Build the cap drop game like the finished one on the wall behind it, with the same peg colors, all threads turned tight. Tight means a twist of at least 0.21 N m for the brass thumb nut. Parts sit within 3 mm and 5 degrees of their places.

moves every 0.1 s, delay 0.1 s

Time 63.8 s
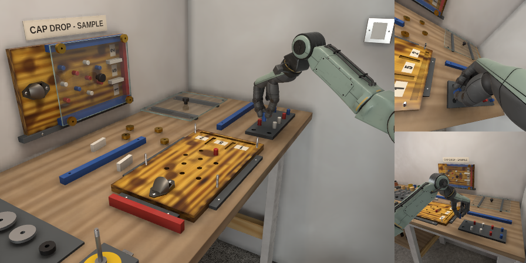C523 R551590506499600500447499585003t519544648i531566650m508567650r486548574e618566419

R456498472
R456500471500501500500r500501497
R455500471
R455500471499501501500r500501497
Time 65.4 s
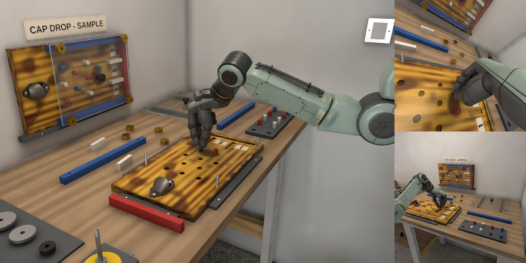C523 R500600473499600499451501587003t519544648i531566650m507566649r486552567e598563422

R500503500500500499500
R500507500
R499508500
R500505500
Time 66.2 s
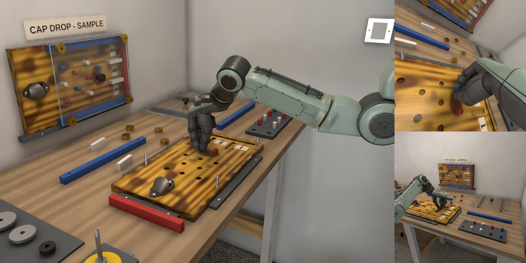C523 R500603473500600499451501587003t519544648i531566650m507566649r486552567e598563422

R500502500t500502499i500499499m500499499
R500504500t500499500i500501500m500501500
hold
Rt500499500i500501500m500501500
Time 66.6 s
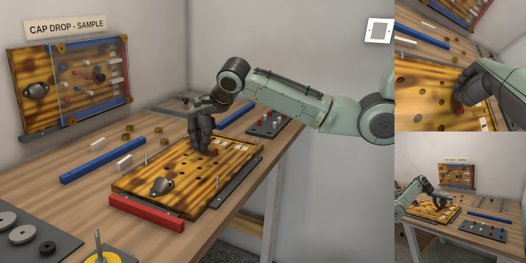C523 R500604473500600499451501587006t519542648i531567650m508567649r486552567e598563422

Ri500501500m500501500
Rt500497500i500503500m500503500
Rt500493500i500509500m500509500r500498503
R500496500t501493500i500509500m500509500r500497507
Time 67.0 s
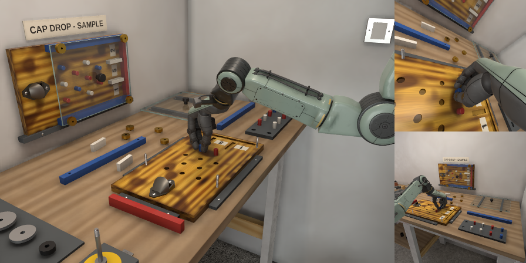C523 R500604473500600499451501587010t519540648i531569650m508570649r486552567e598563422

R501485500t501496500i500506500r500497508
R504475504r500498508
R512470513m501500500
R521473523r500500503
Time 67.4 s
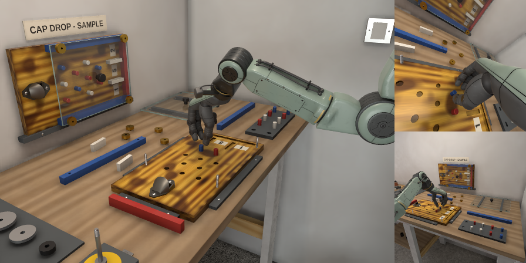C523 R501596474500600499451501587023t520535648i531577650m508577650r486548577e598563422

R530483532500499500500r500500502
R536493537
R537498538500499500500
R537499538501499499500
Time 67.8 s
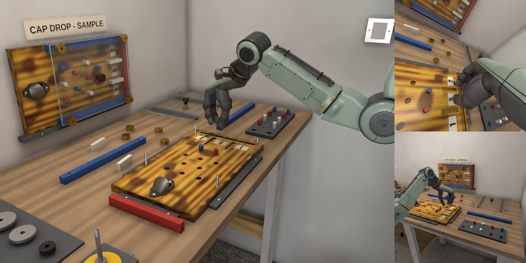C523 R515590489499600499450501587023t520535648i531577650m509577649r486548579e602564424

R537500538501499499500
R537500539501499500500
R537500539501499500500
R537500539
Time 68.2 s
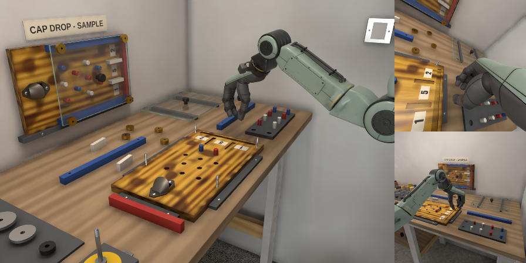C523 R531590506499600499448500586023t520535648i531577650m509577649r486548580e608565427

R537500539501499499500
R536501537
R534501535
R529504531501499500500
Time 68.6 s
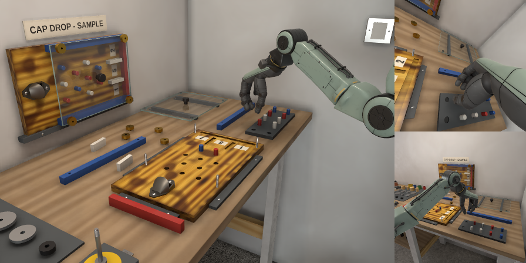C523 R547590522500600500447500585023t520535648i531577650m509577649r486548580e610564431

R521510521
R512512512
R504507505
hold
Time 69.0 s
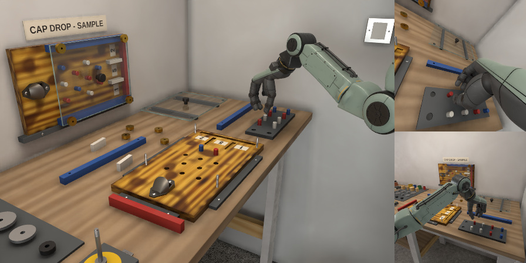C523 R555594531500600500446500584023t520535648i531577650m509577649r486548580e611564435

hold
hold
R498509499
R495518498
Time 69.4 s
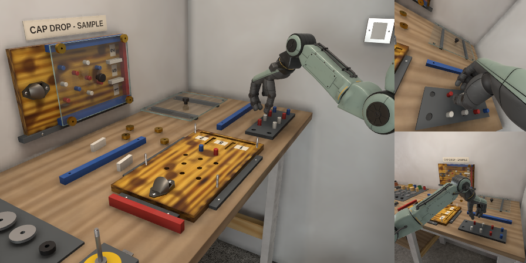C523 R555594531500600500446499584023t520535648i531577650m509577649r486548580e611564435

R496521498
R499519499
R501514499
R501508500t500501500i500499500m500499500
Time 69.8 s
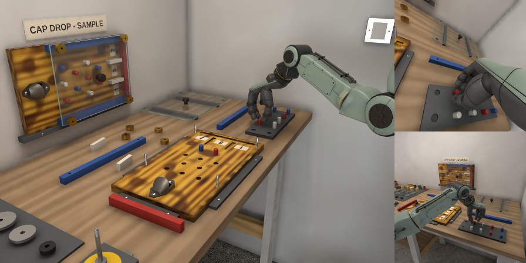C523 R554603530500600500446500584023t520535648i531577650m509577649r486548580e612564433

R500504500t500504500i500496500m500496500
Rm500496500
Rt500504500i500496500m500496500
Rt500504500i500495500m500496500
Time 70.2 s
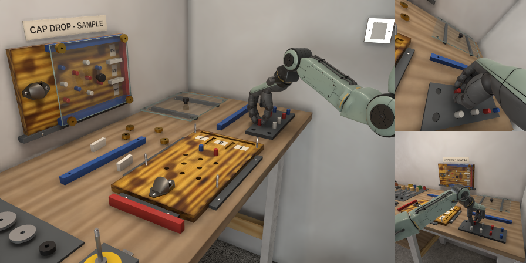C523 R554605530500600500446500584016t520538648i531573650m508573650r486548580e612564432

Rm500496500
Rt500503500i500495500m500495500
Rt499504500i500495500m500495500
Ri500495500m500495500
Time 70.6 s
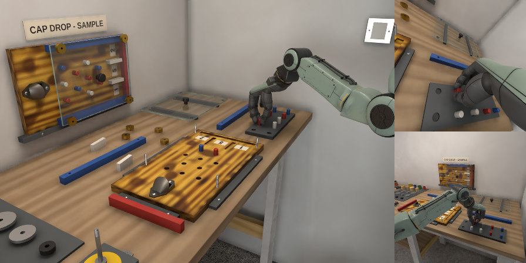C523 R554605530500600500446500584008t520542649i531568650m509568650r486548580e612564432

R500499500t500501500i500499500m500499500
R500490500t501505498i499499499m499498498r500500499
R499479499t501510496i499497498m499496497r500500496
R494470493t501512496i499495498m499495497
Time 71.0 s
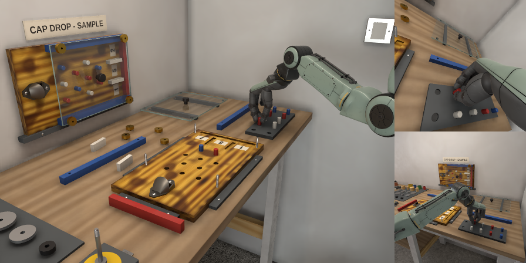C523 R554601530500600500446500584005t520543649i531567650m508567650r486548579e612564432

R488467484499499500500t501510497r500500496
R479473473499498500500r500500497
R473483465500497500500t500508498i498495498r500500497
R469492460500496500500r500501497
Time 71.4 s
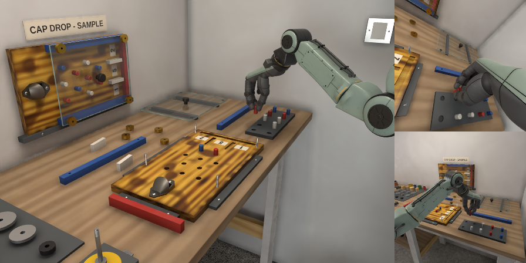C523 R547589521499600500445499583003t520545648i531566650m508567649r486548574e611564432

R468497459499496500500r500501497
R469500459499496500500
R469501460499496500500r500501497
R469500460499497501500
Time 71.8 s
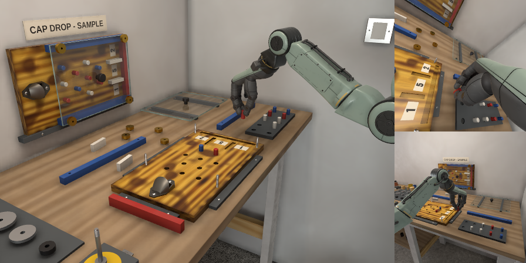C523 R533588503500600500440500580003t520544648i530566650m507566649r486549571e610565426

R469500460499497501500
R469500459500496501500r500502498
R469500459500496500500
R469500459499497500500
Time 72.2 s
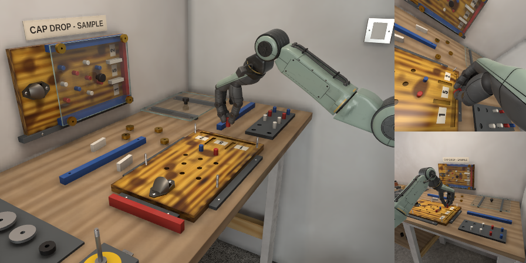C523 R519588485499600501436499577003t520544648i530566650m507566649r486551568e609565422

R468501460499497501500
R468503460499496501500
R470506462499496501500
R476515470499497501500
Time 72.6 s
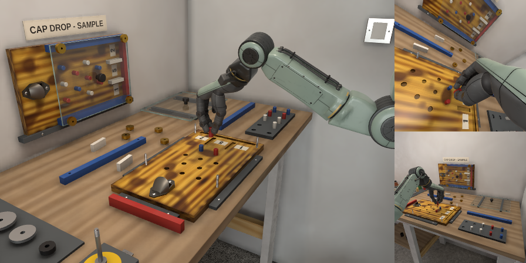C523 R505589467499600500432499573003t520544648i530566650m507566649r486552567e605565420

R484524479
R493525490500499500500
R498520497
R500511500
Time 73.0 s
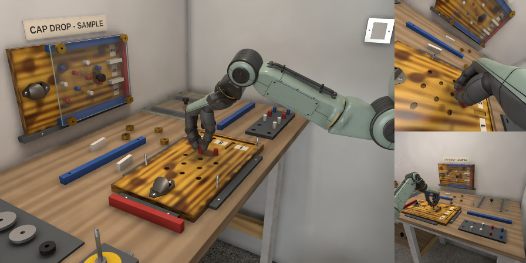C523 R499598460499600500431499572003t520545648i530566650m507566649r486552567e603565419

hold
R501500500
hold
hold
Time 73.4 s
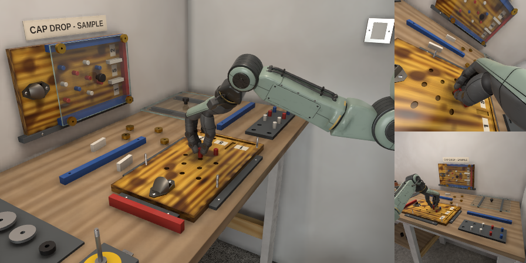C523 R500600459499600500430499572003t520545648i530566650m507566649r486552567e604565418

R500501500499500502500t499508497
R501503499499500503500
R501506500500500502500
R500508500
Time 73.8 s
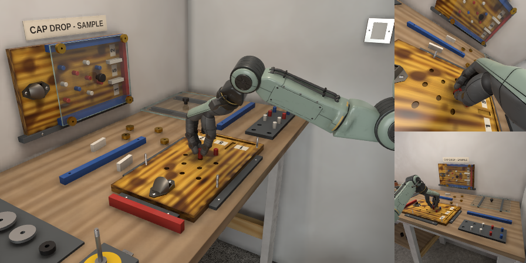C523 R500601459496600499430498572003t519545648i530566649m507567649r486552567e606565418

R500506500
hold
hold
hold
R500502500t500504499i500497499m500498499
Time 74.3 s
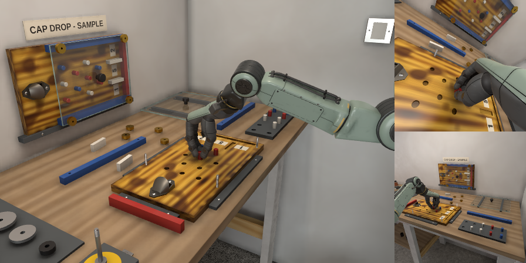C523 R500603459496600499430498572003t519545648i530566649m507567649r486552567e607565418

R500503500t500499500i500499500m500499500
R500503500i500501500m500501500
hold
Rt500500499i500502500m500502500
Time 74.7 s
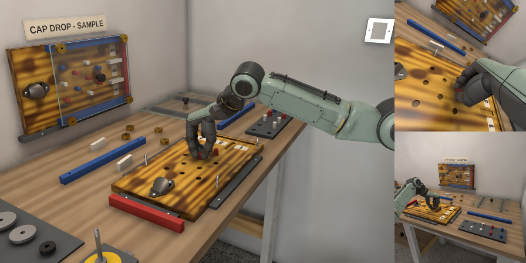C523 R500604459496600499430498572005t519543648i531566650m507567649r486552567e607565418

Rt500499500
Rt500495500i500506500m500506500r500500501
R500495500t500492501i500510500m500509500r500498505
R501485501i500508500r500499506
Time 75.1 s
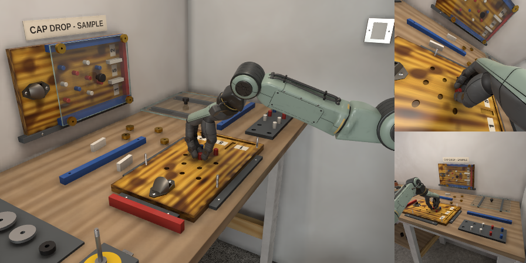C523 R500604459496600499430498572009t519541648i531569650m507570649r486552567e607565418

R505475504t500497500r500499506
R513470513m501501500r500499506
R523473523r500499505
R532484531500499499500r500498505
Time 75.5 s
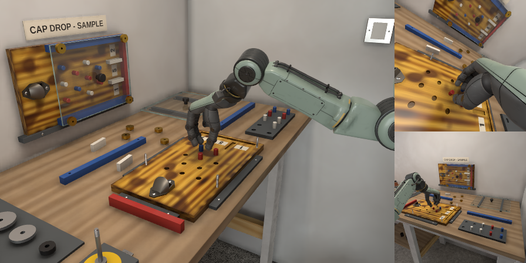C523 R502594462496600500431497572023t519535648i531577650m508578649r486550575e607565418

R538493535t500500501m500500501
R539498537500499499500
R539500537
R539500537501499499500
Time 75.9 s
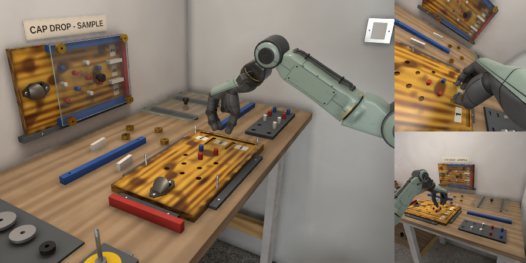C523 R518590477497600499429498571023t519535649i531577650m508578650r486548580e613566419

R539500538501499499500
R539500538
R539500537500499499500
R538500537501499498500
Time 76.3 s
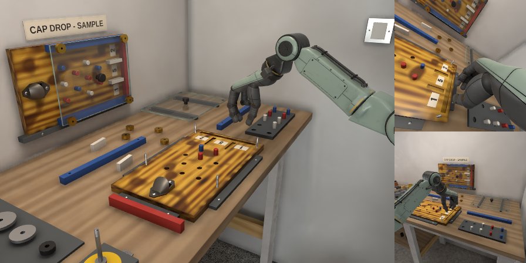C523 R535590493497600499428498570023t519535649i531577650m508578650r486548580e617566419

R538500538501499498500
R539500537
R538501536
R536501535501499499500
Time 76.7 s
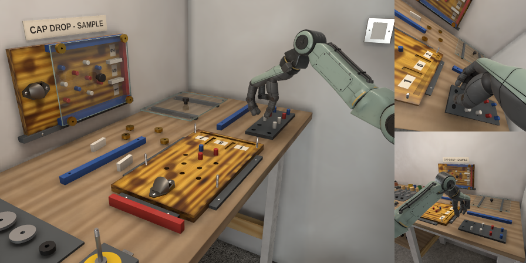C523 R552590510498600499427499568023t519535649i531577650m508578650r486548580e616566423

R531504530
R522511521500500498500
R513513511
R505507504
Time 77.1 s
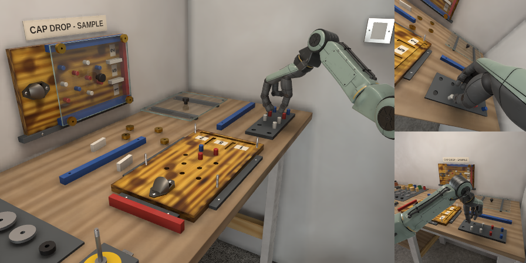C523 R566592523499600499426500568023t519535649i531577650m508578650r486548580e617565430

R501501501501500500500
R499500500
hold
R499503499
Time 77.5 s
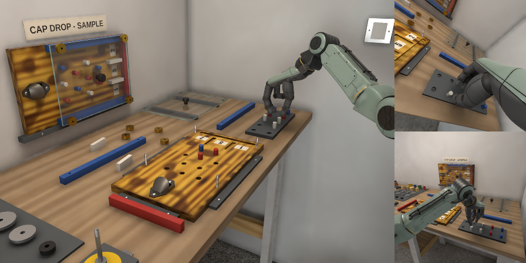C523 R567594524500600500426500568023t519535649i531577650m508578650r486548580e617565430

R497511498
R496518497
R497520498
R499517499
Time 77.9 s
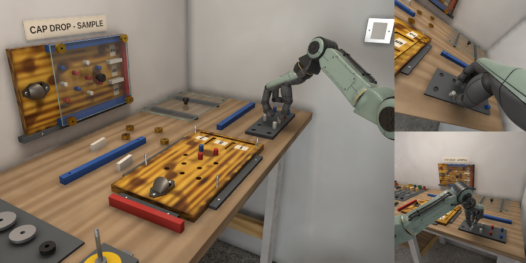C523 R566599523500600500426500568023t519535649i531577650m508578650r486548580e617565428

R500512500
R500507500t500504500i500498501m500496500
R500503500t500506500i500496501m500494500
R500501500t500506500i500495500m500494500
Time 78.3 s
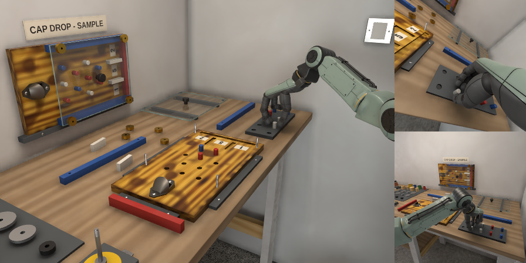C523 R566604523500600500426500568022t519536649i531577650m508577650r486548580e617566427

Rt500506500i500493500m500494500
Rt500505500i500493500m500494500
Rt500505500i500493500m500494500
Rt500500499i500494499m500499499
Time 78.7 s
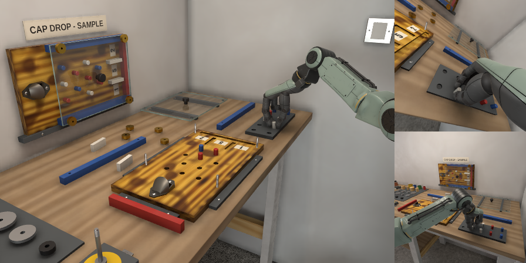C523 R566605523500600500426500568007t520543649i531570651m508569651r486548580e617566427

Rt500506498i499497498m500498498r500500499
Rt501511496i499496498m500497497r500500497
R500496500i499497499r500500496
R500486499i499496499m500497499r500500496
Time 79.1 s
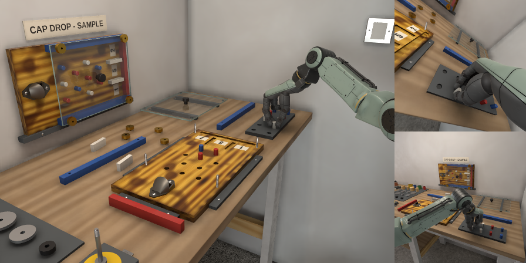C523 R566605523500600500426500568004t519544649i531567650m508567649r486548579e618566427

R498476497t501508498r500500496
R492469490i498494498r500500497
R485468481t501509498m499496499r500501497
R477476471499501501500t502510497m499496498r500501497
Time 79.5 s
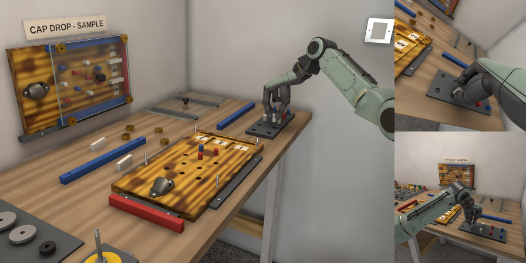C523 R564595521500600500426499568003t519545648i531568651m508567650r486548573e617565427

R471486464t502511496i498493497m500495498r500501497
R468494460499501501500m500496498r500501497
R468499460
R469501460500501501500
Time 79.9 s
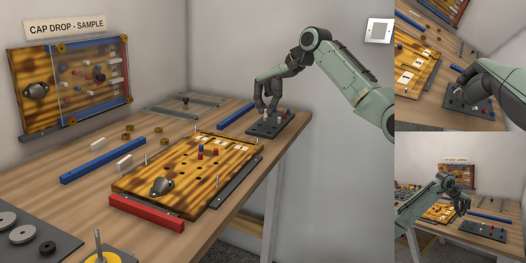C523 R552588506499600500427499569003t519545648i531568650m508566649r486549570e617566421

R469500460500501502500r500502498
R468500460
R468500460499500502500
R468500460499501502500
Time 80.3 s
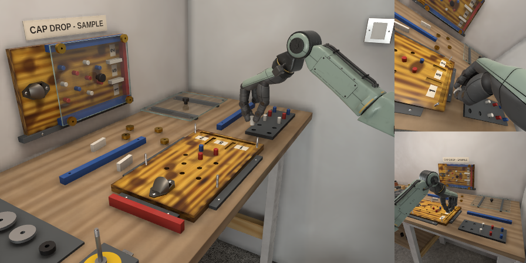C523 R538588489498600500428498570003t519545648i531568650m508566649r486551567e620567415

R468500460
R468500460499501501500
R469501460
R469504461499500502500
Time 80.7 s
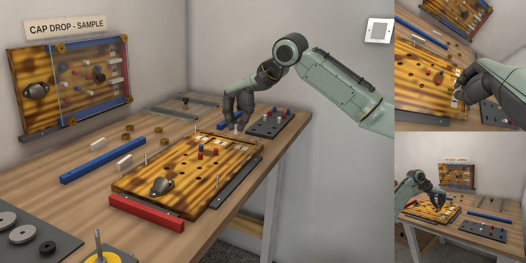C523 R524588471496600500430497571003t519545648i531568650m508566649r486552567e620567414

R471509464499500502500
R478518473
R486524482499500501500
R494524492
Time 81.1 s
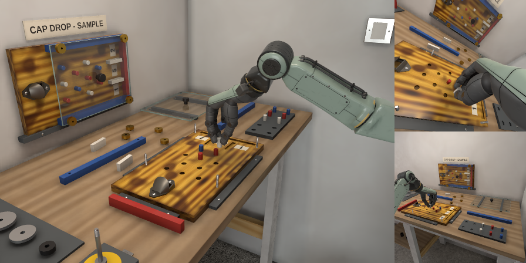C523 R512592455495600500430496572003t519545648i531568650m508566649r486552567e617566415

R499518499
R501509501
hold
hold
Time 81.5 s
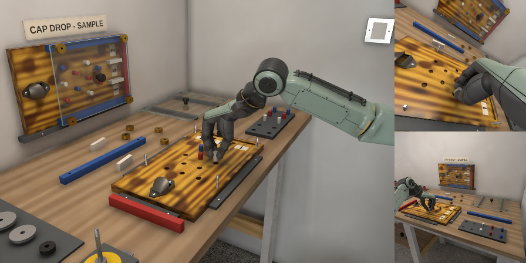C523 R510600453494600499430497572003t519545648i531568650m508566649r486552567e619566414

R501502499503500503500
R502505498505500505500
R502507498503500504500
R501508499
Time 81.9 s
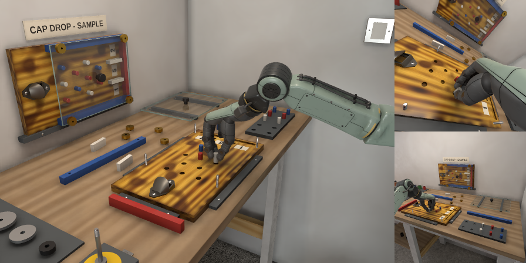C523 R511601453490599503431491571003t519545648i531568650m508566649r486552567e622567413

R500506500
hold
Ri499492497m500498499
hold
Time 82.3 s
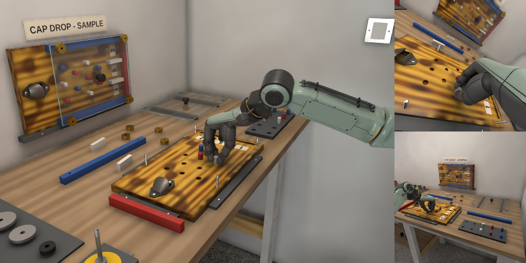C523 R511604453489599503431490571003t519545648i531568650m508566649r486552567e624567413

Rt501508498i499494498
R500502500t500503500i499498500m500499500
R500503500t500499500i499501500m500500499
R500502500i499501500m500501500
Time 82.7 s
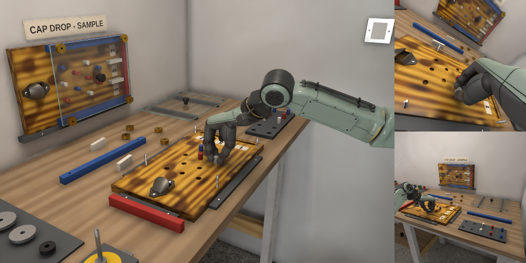C523 R511604453489599503431490571003t519545649i531568650m508566649r486552567e624567413

R500502500t500499500i500501500
Rt500498500i500501500m500501500
Rt500496500i500503499m500503500
Rt500491500i500508499m500508500r500499504
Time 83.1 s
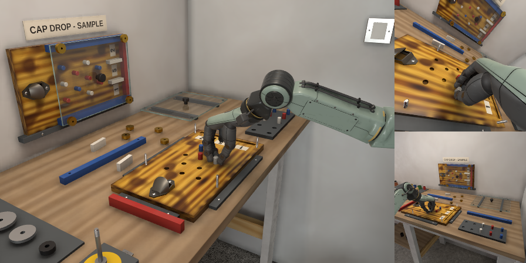C523 R511604453489599503431490571006t519545648i531571651m508568649r486552567e624567413

R500497500t500488500i499508499m500511500r500497507
R501487500t500487501i500505500m500507501r500497508
R503476505t500494501i500500501m500502501r500498507
R508469515t500501500i500499500r500500505
